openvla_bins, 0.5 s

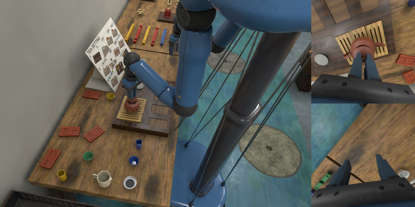R 128 -354 1530, -8 68 73, -70 49 -53, 64. L -122 -42 1169, -7 68 73, -62 54 -56, 13. Base. Camera 985, 8 -68 -73

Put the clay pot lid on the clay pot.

128 128 128 128 128 128 174 127 134 137 122 134 122 21 128 128 128
